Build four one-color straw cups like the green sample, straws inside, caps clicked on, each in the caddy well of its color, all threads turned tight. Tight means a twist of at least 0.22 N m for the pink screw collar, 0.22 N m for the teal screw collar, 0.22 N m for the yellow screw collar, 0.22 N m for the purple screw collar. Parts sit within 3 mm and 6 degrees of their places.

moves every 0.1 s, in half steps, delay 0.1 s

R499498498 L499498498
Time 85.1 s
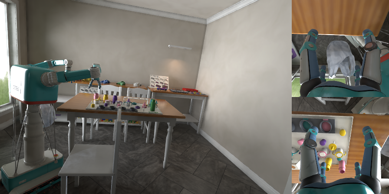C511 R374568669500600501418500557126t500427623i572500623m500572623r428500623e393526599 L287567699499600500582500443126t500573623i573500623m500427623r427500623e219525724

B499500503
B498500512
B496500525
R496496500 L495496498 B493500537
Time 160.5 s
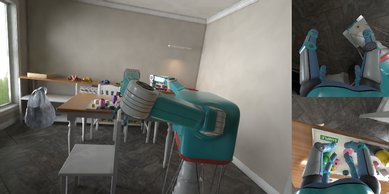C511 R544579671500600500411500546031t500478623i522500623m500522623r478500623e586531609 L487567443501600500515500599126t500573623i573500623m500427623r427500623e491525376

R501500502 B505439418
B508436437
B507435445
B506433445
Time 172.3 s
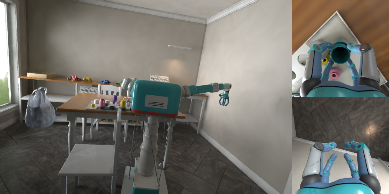C511 R735580680500600499532501595031t500478623i522500623m500522623r478500623e678531636 L539604752511598519596485523045t500530623i530500624m500471624r471500624e480547693

Lt500491497i486500495m500514495r514500495
Lt500485494i477500490m500523490r523500490
Lt500483493i474500488m500525488r526500488
hold
hold
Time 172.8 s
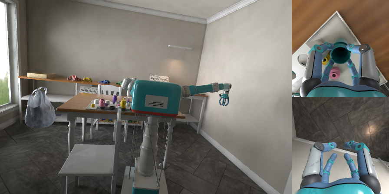C511 R735580680500600499532501595031t500478623i522500623m500522623r478500623e678531636 L539604752511598519596485523042t500528623i528500623m500473623r472500623e480547693

L500480500r524500489
L500464500
L499460498
L501466497
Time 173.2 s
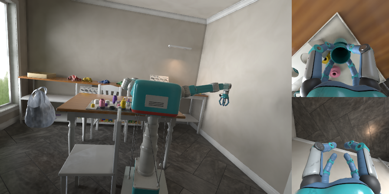C511 R735580680500600499532501595031t500478623i522500623m500522623r478500623e678531636 L539600752511598519596485523042t500528623i528500623m500473623r472500623e480545693

L499478498
hold
hold
hold
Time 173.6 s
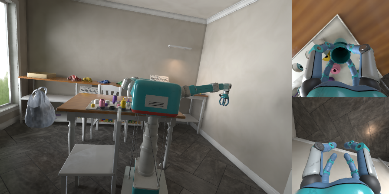C511 R735580680500600499532501595031t500478623i522500623m500522623r478500623e678531636 L539596752511598519596485523042t500528623i528500623m500473623r472500623e479543693

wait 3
L499480498
L497458497
L489430489500502500500
L477416479500506500500
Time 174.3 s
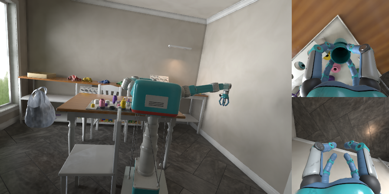C511 R735580680500600499532501595031t500478623i522500623m500522623r478500623e678531636 L538592752511598519596485523042t500528623i528500623m500473623r472500623e479541693

L452418465501512502500
L431432450499518503500
L417456440497522503500
L411478432496524501500
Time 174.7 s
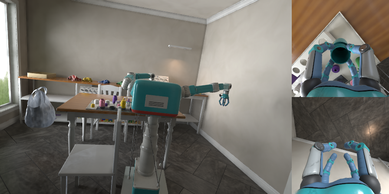C511 R735580680500600499532501595031t500478623i522500623m500522623r478500623e678531636 L526575743511598518598486512042t500528623i528500623m500473623r472500623e458531692

L406492429496526501500
L406496429497526503500
L407498431499526503500
L407498431498524501500
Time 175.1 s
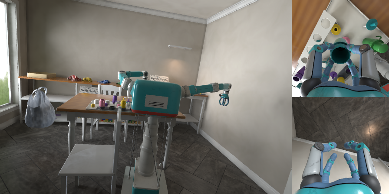C511 R735580680500600499532501595031t500478623i522500623m500522623r478500623e678531636 L508573730513598515599488496042t500528623i528500623m500473623r472500623e438531688

L405496432496524501500
L407496431496526501500
L409496430498526501500
L407496431498524501500
